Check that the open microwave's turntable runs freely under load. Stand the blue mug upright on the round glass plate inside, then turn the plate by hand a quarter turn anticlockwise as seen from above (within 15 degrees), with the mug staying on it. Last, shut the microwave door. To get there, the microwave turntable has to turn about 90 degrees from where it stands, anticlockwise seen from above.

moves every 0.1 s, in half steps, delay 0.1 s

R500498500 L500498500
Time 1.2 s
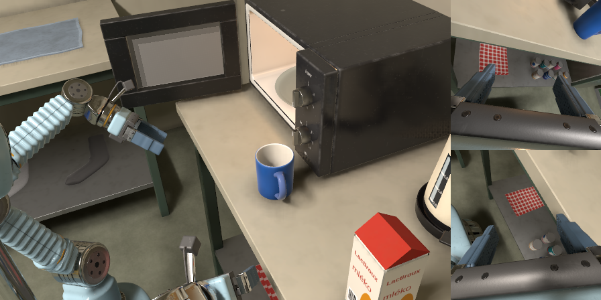C538 R488667371527565571592462500094e402652299 L448660469582556487510464407094e359647411

R500492500 L500492500
R500480500e500482500 L499480501e500482500
R499464501e499464499 L499464501e500464500
R499450501e500454500 L499450501e500454500
R499442499e501454501 L499442499e501456501
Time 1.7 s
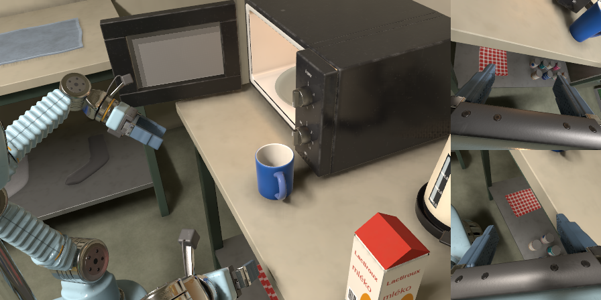C538 R488661372527565571592462500094e402646299 L448654470582556487510464407094e359641412

R499444499e501456501 L500444500e501456501
R500454500e500456500 L500454500e500458500
R499458501e500458500 L500460500e500458500
R500458500e499458499 L497460500e499458499
R500466500e497460497 L499468501e497458497
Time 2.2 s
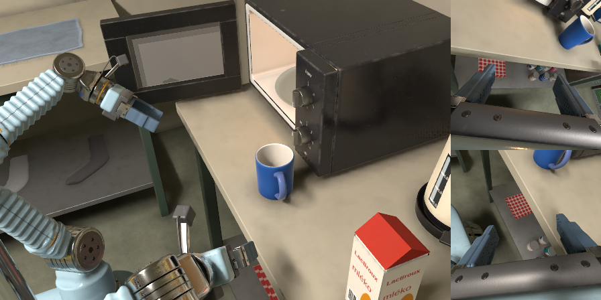C538 R488649371527565571592462500094e402635299 L448642469582556487510464407094e360630412

R500482500e496474498 L500482500e497472497
hold
hold
hold
hold
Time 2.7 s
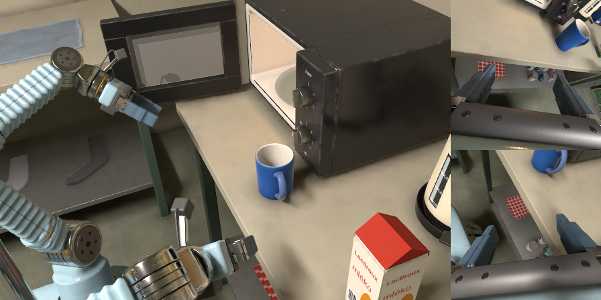C538 R488647371527565571592462500094e402632299 L448640469582556487510464407094e359627411

L516498488503506494500
L538500473506514486500
L555502459509522481500
L564502451511524476500
L568502447511526473500
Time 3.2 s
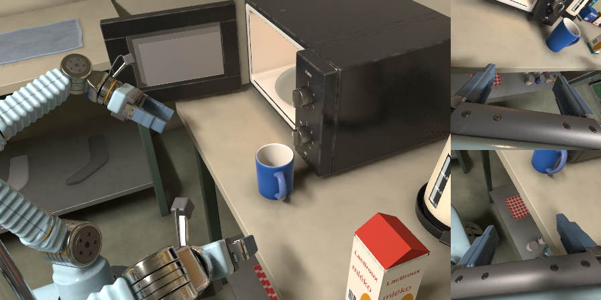C538 R488647371527565571592462500094e402632299 L458641462586547479493470405094e357627415

L570504446512526472500
L570504449512526472500
L568502447511526473500
L570502446511528473500e518488566
L568504447511526473500
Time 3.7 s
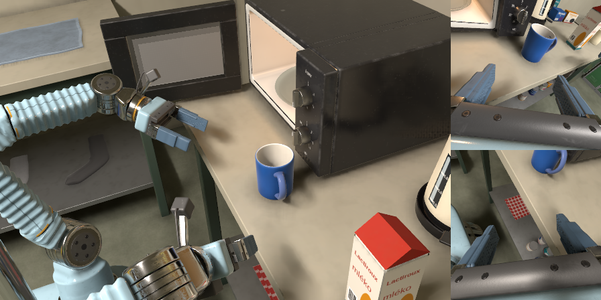C538 R488647371527565571592462500094e402632299 L476642448587530462465484408094e357625429

L561502451511524473500
L552502457509522478500
L542502466508518482500
L531500477505512487500
L515498486503506492500
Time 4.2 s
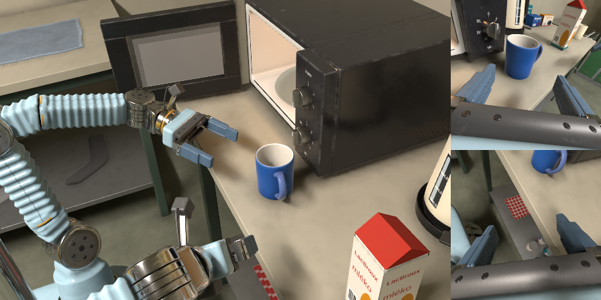C538 R488647371527565571592462500094e402632299 L489644438584518448448499415094e365623444

hold
L497496500500500500500
hold
L499496501
hold
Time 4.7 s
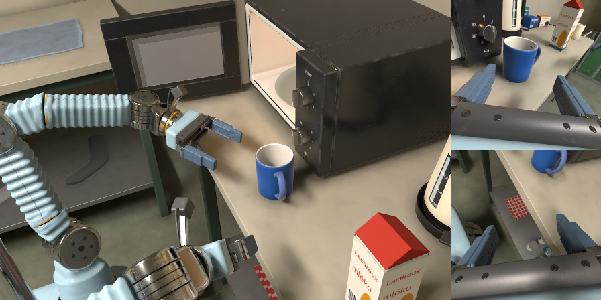C538 R488647371527565571592462500094e402632299 L490644437583517448447500415094e365623445

hold
hold
L497494500
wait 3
L523508492499500499500
L549520485499500496500
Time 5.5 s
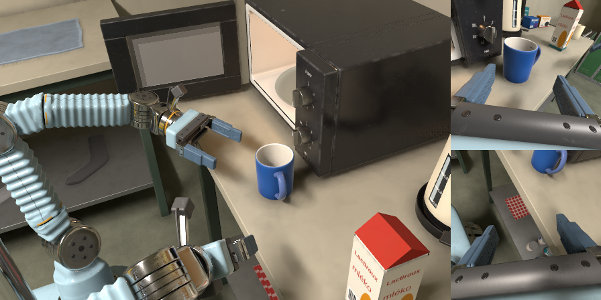C538 R488647371527565571592462500094e402632299 L490643437584517448447500415094e366623446

L570530481
L576530476499500496500
L573524470497500497500
L565516467
L551508469
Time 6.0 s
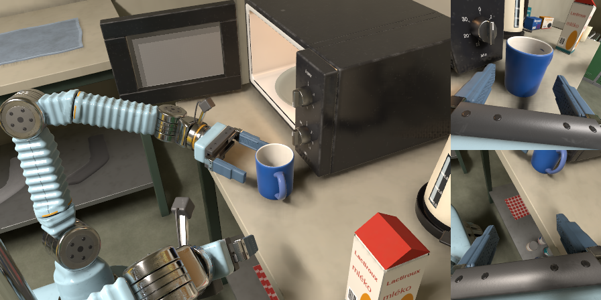C538 R488647372527565571592462500094e402632299 L508651431584514447447500415094e383625462

L538502476
L519500485
hold
hold
L499496501500500500466
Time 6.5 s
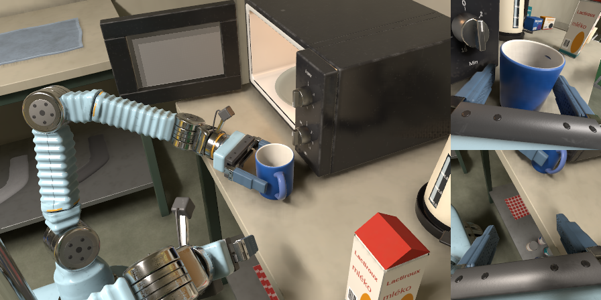C538 R488647371527565571592462500094e402632299 L515652426584514447447500415094e388626465

hold
hold
hold
hold
hold
L497472511500496500500
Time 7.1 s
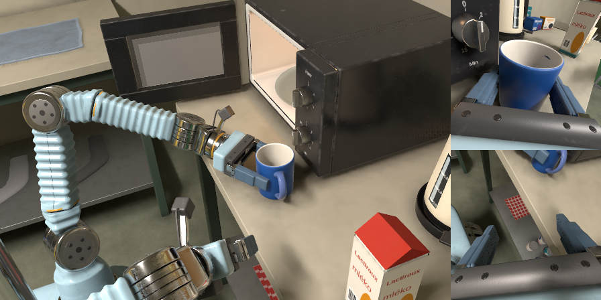C538 R488647371527565571592462500094e402632299 L515652426584514447447500415077e388626465

L495446527500492500500
L490422545500488497500
L487420562499482499500
L483442584499474499500
L481472603500470500500
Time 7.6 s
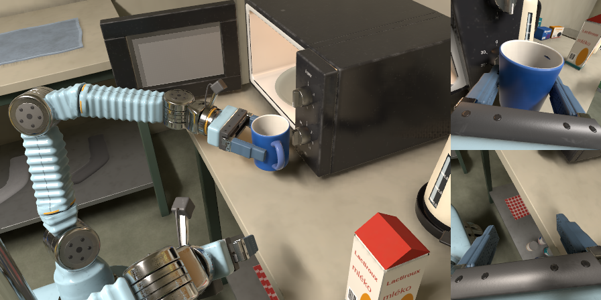C538 R488647371527565571592462500094e402632299 L513637440590514459459500409077e380624459

L481490614500468500500
L479494618499466499500
L478494617500466497500
L478494614501466499500
L476494615500466500500
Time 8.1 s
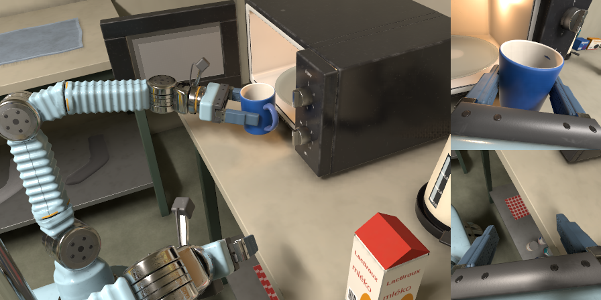C538 R488647372527565571592462500094e402632299 L508636470598514487487500401077e374623455

L476494615500466500500
L476494610500468500500
L478494603500470500500e504498496
L482494583501476499500
L485496560501482499500
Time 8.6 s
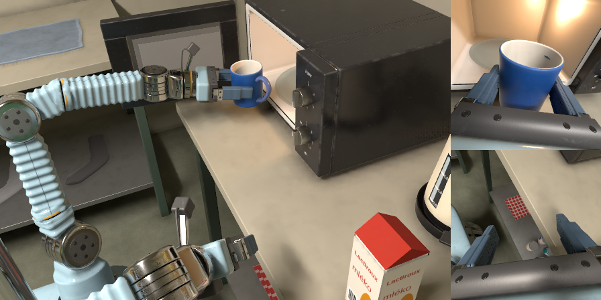C538 R488647372527565571592462500094e402632299 L503636498598514514514500401077e374623454

L492494532499490499500
hold
L497494500
hold
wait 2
L499494499501500499500
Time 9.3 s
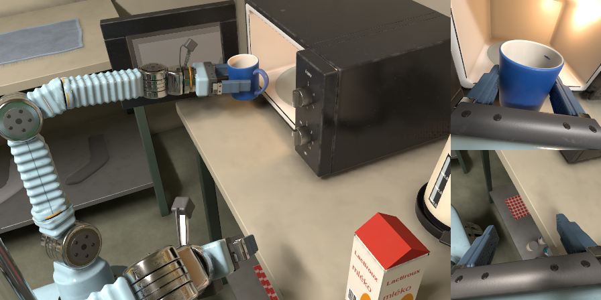C538 R488647372527565571592462500094e402632299 L502636502597514518519500402077e374623454

L499494496
hold
hold
hold
L523494504
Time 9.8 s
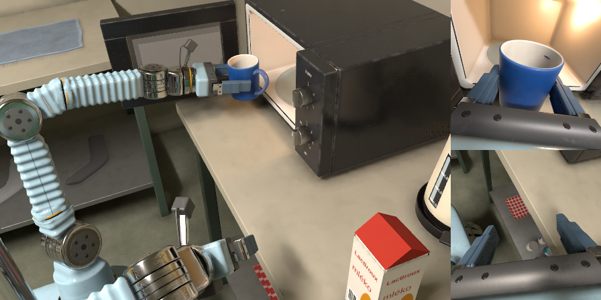C538 R488647372527565571592462500094e402632299 L502636502597514519519500402077e374623454

L549494509
L573498514
L584494517
L590492520
L590492520
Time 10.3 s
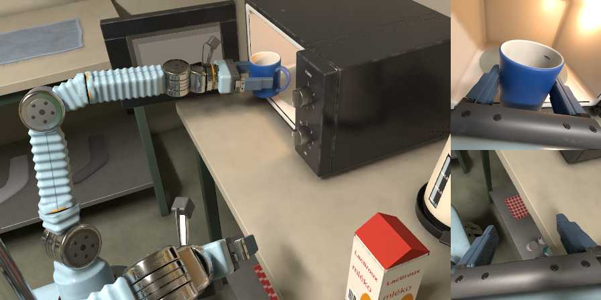C538 R488647372527565571592462500094e402632299 L520636506597514518519500402077e388627468

L594492516
L597492516
L598494518
L596494517e607538504
L590494517e603546502
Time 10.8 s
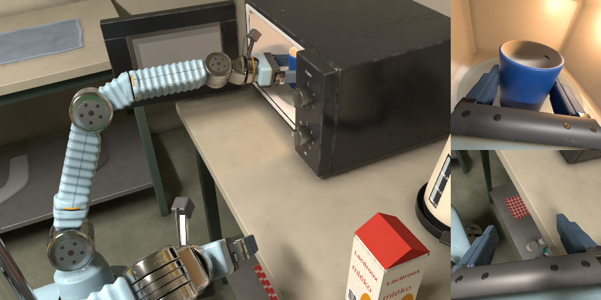C538 R488647372527565571592462500094e402632299 L546636510597514518518500402077e414634471

L581494517e599550498
L566494512e586548496
L551494510e569546495
L531500507e544532500
L515508502
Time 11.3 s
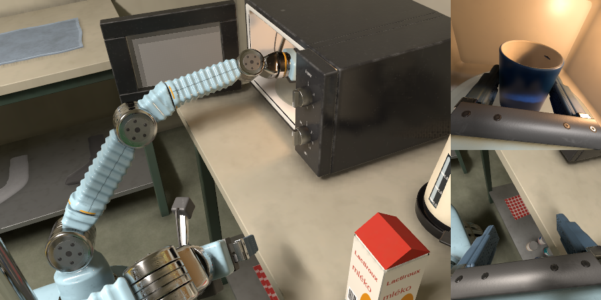C538 R488647372527565571592462500094e402632299 L562637513597514518518500402077e434645470

L504508502
L500506500
hold
hold
L497496500
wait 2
L496496501
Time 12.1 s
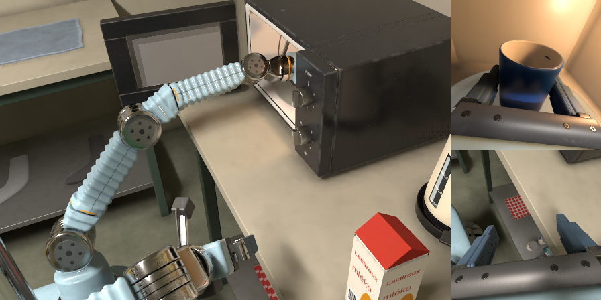C538 R488647372527565571592462500094e402632299 L563639513597514519519500402077e434646470

hold
hold
hold
L499498499500500500517
hold
hold
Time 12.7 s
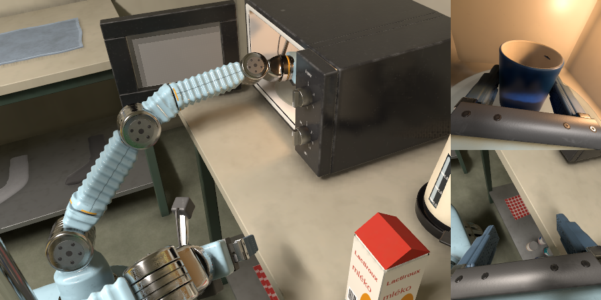C538 R488647372527565571592462500094e402632299 L563639514597514519519500402088e434646471

hold
L490496498
L468496495498500504500
L444496490497500508500
L424496486498500513500
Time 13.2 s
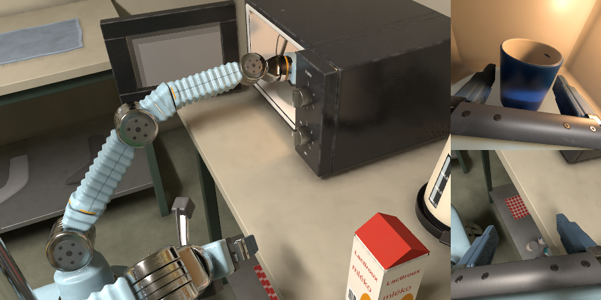C538 R488647372527565571592462500094e402632299 L559639513597516519519500402094e428641470

L417502490497498517460
L417506499495494521460
L418510506493492525460
L418512508493492528460
L420512511493492528460
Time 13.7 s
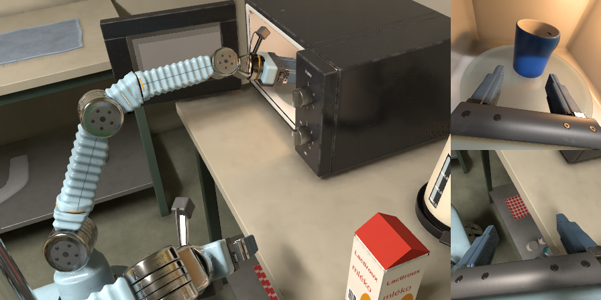C538 R488647372527565571592462500094e402632299 L538641512592533521523499403053e411630464

L422512510493492528460
L439510513493492525468
L477508522495494518500
L510508529497496511500
L530508527498498507500
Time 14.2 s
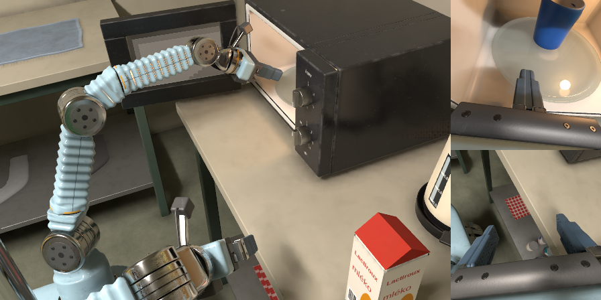C538 R488647372527565571592462500094e402632299 L525644516582551524529500404000e410629463

L528506521
L515508510
L504506504
hold
L499498499
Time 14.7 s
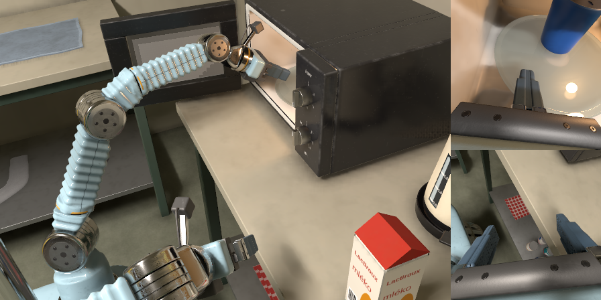C538 R488647372527565571592462500094e402632299 L530647520581553525529500404000e416632464

hold
hold
hold
L497500500
L497502500
L495504488500502500500
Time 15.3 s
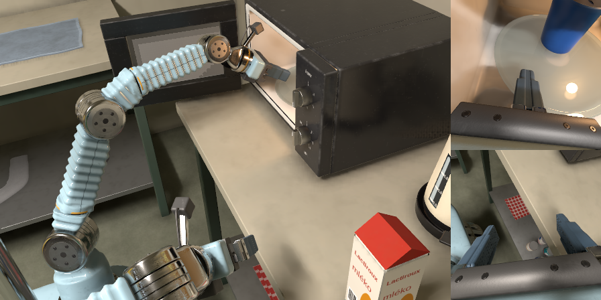C538 R488647372527565571592462500094e402632299 L530648520581553525529500404000e415632464

L492504474500506500500
L492502459500508500500
L495504447500510500500
L501504434500512500500
L511504424499514501500
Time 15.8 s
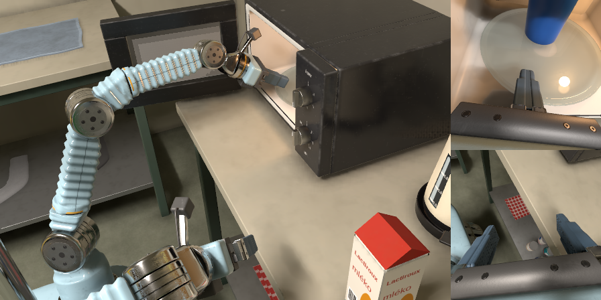C538 R488647372527565571592462500094e402632299 L528648510583552519522500403000e409628462

L524504420500514503500
L537504422500516503500
L546504429500516500500
L552504441500514500500
L555502451500514500500
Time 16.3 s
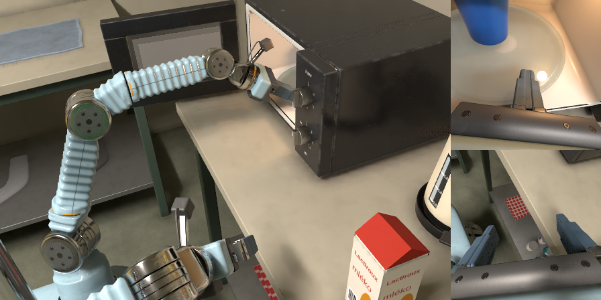C538 R488647371527565571592462500094e402632299 L537648491585553508510500400000e413629458

L555502462499512501500
L546502476499510501500
L537502484500508500500
L521502494
hold
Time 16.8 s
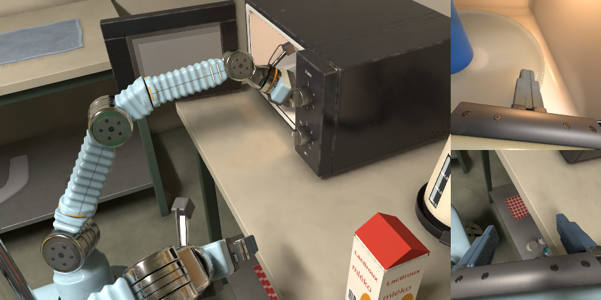C538 R488647371527565571592462500094e402632299 L548648484585552501502500400000e424633458

hold
L499496501
L496490501
L472484499
L441482495
L411486496
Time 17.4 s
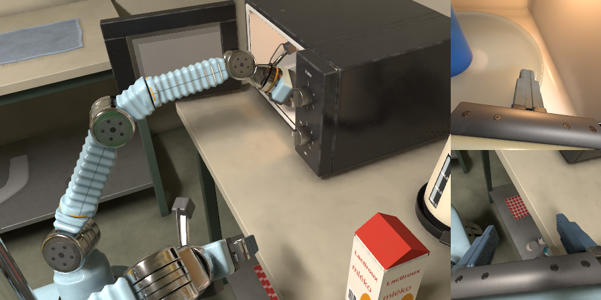C538 R488647372527565571592462500094e402632299 L544647484585553501502500400000e418630458

L395494499
L388496500
L387498502
L387498505499504501500
L384496510500506500500
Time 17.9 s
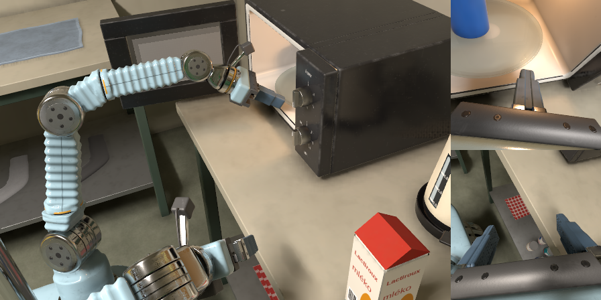C538 R488647371527565571592462500094e402632299 L517646484585552501501500400000e388625462

L385494512500506500500
L388494512
L388496512500506503500
L388494512500506500500
L386494513500506500500
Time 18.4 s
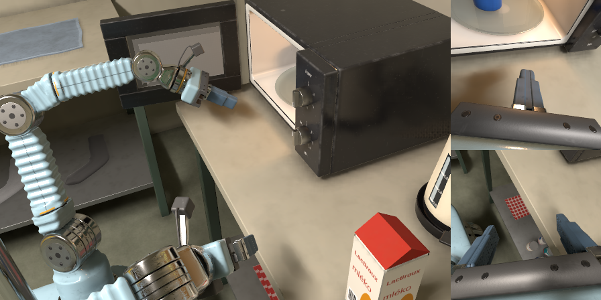C538 R488647372527565571592462500094e402632299 L488645487586552497496500400000e360631467

L386494513500506500500
L388496512500506500500e412546503
L385496512500506500500e415552500
L386494513e422552496
L388494512499504501500e430550492
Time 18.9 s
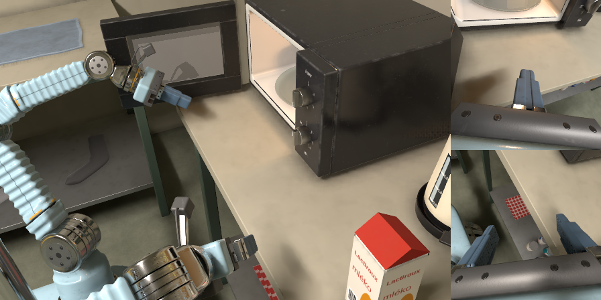C538 R488647372527565571592462500094e402632299 L459645491586550493492500400000e336643467

R499498499 L386494513499506501500e434552491
L386494513500506500500e438554487
L386494513500506500500e445552485
L388494512500506500500e452550484
L385494514500506500500e457548486
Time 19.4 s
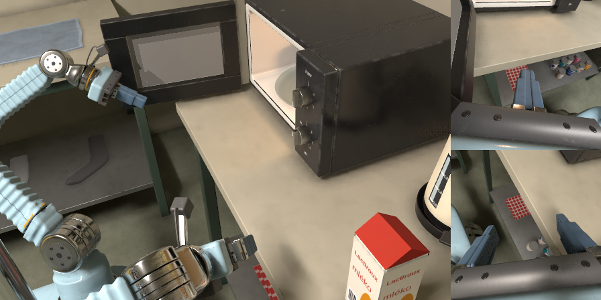C538 R488647372527565571592462500094e402632299 L430644494586550489487500401000e320657464

L390494517e465542486
L408494542501496501500e479526492
L427494571500488500500e494510503
L453494596499482501500e508494512
L468496612499476501500e519484518
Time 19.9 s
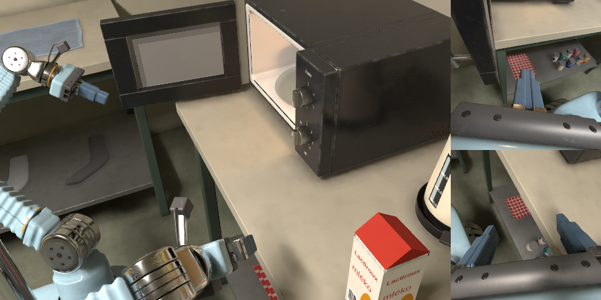C538 R488647372527565571592462500094e402632299 L406644506587549492490500400000e316664463

L479496615501474501500e523478522
L485496616501474501500e527478526
L513496602501480501500e538474538
L547496585e548474548
L576494561501498501500e555474553
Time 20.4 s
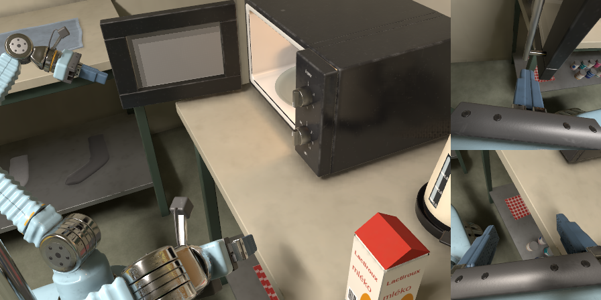C538 R488647372527565571592462500094e402632299 L405644533586550507509499400000e324658472

L588492541501504499500e556478551
L580492527501506499500e550482541
L560494518e539486530
L532494508501502501500
L513494502
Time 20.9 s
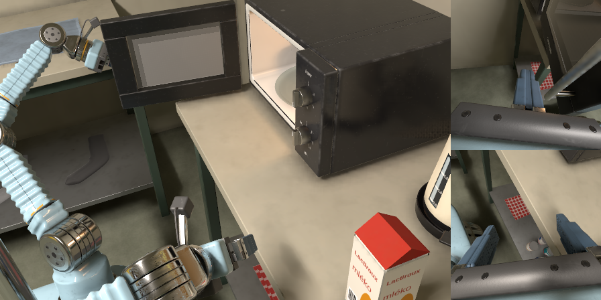C538 R488647372527565571592462500094e402632299 L423644542587550504505500400000e335654482

hold
hold
L499496499
hold
hold
L500496497
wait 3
L504496477
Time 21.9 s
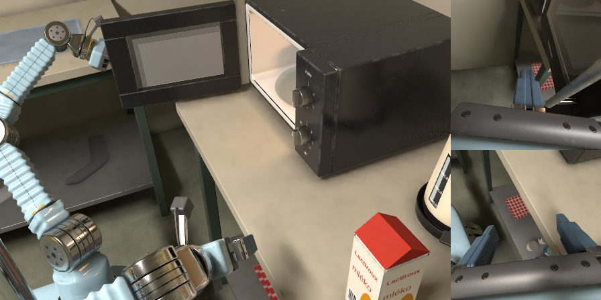C538 R488647372527565571592462500094e402632299 L424644542586550504505500400000e336654482

L509496456500502500500
L516496441501508499500
L521498431500516500500e486508494
L531496413500524500500e489510500
L540496397500526500500e492508500
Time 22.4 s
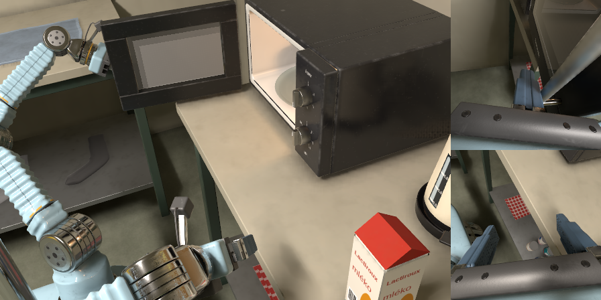C538 R488647372527565571592462500094e402632299 L428644529587550498497500400000e332655478

L542496390500526500500e494504497
L541496391500526500500e497502500
L546496391499526499500e503498503
L552496394499524499500e511494506
L564498402500520500500e525486509
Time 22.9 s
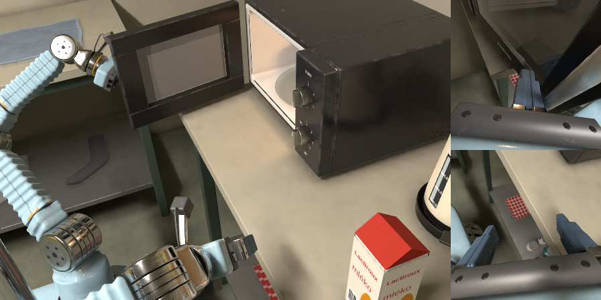C538 R488647372527565571592462500094e402632299 L439644502584550478475500403000e332655478

L574498409500518500500e536478513
L578496416500518500500e543472514
L581496419500516500500e549466512
L585496426500510500500e555462506
L592498431499506499500
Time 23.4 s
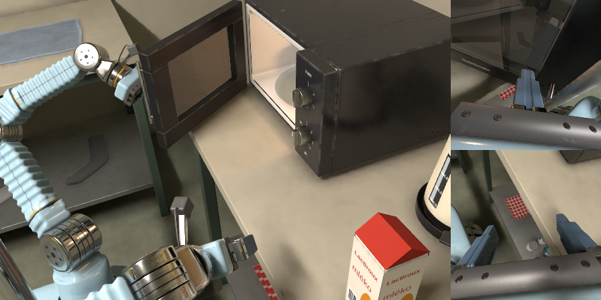C538 R488647372527565571592462500094e402632299 L458644479579550466460500408000e343647481

L597498440
L602496448
L605496463500496500500
L606496472501492499500
L602496484501488499500
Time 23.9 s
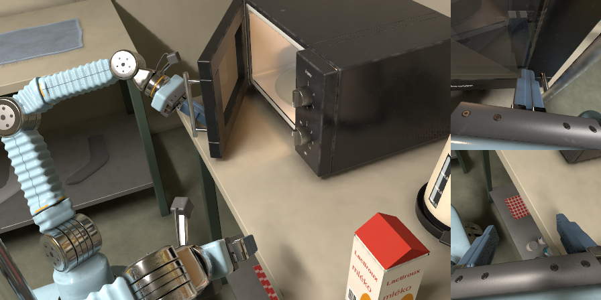C538 R488647372527565571592462500094e402632299 L484644465579550465460499408000e364633475

L594496492500486497500
L583496501500486497500
L572494507500486497500
L561494509501484499500
L553496510500484500500
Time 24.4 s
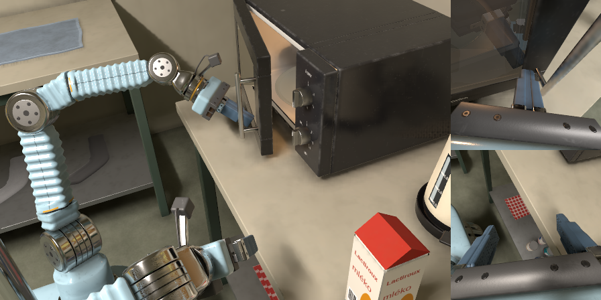C538 R488647371527565571592462500094e402632299 L507644464583550474470500405000e381625464

L546496511499486499500
L541496511499488499500
L534494510501488499500
L529496511501488499500
L529496514501490499500e533496474
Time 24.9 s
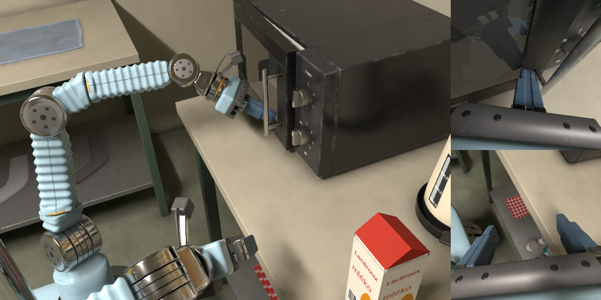C538 R488647371527565571592462500094e402632299 L518644466585550484481500402000e391623457

L533496518
L529496517
L519496515500496497500
hold
hold
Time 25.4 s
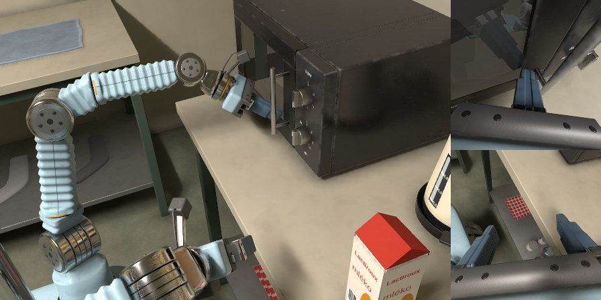C538 R487646371527565571592462500094e402632299 L520644467585551485483499401000e394623455

L495492513
L467488512
L430484508
L408482495501500499540
L407480494500500500540
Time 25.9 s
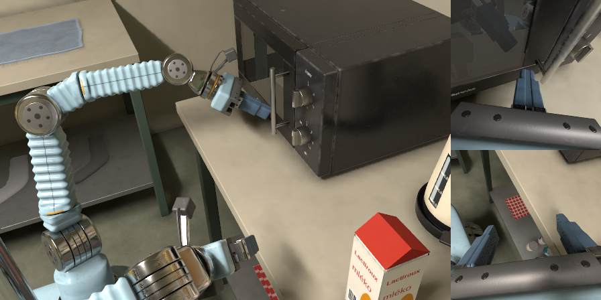C538 R488647372527565571592462500094e402632299 L509641468586550487485500401003e380626465

L414478496500500500540
L427476497500500500540e437524529
L443480498500500500540e453514508
L468488497501500501540
L487494498501500501533
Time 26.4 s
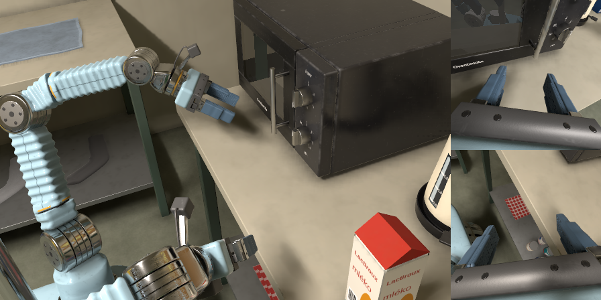C538 R488647372527565571592462500094e402632299 L493637468586549487485500401075e366632473

hold
L499498499
hold
hold
hold
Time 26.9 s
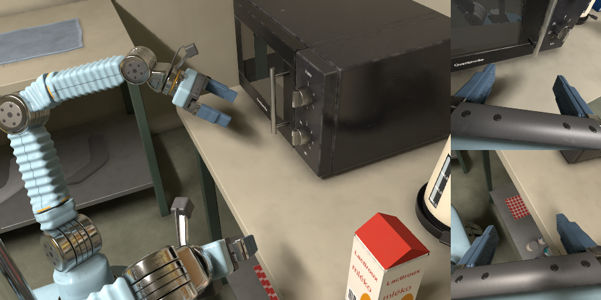C538 R488647372527565571592462500094e402632299 L493637468586550488485501401094e366632473

hold
hold
hold
hold
hold
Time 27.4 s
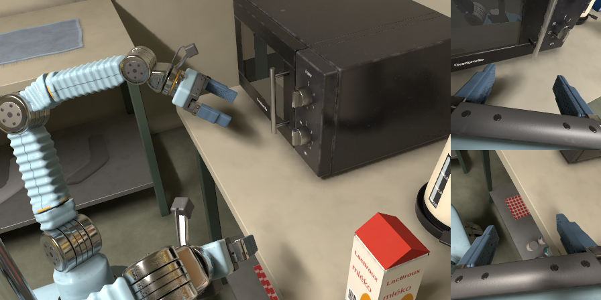C538 R488647372527565571592462500094e402632299 L493637468586550488485501401094e366632473

done
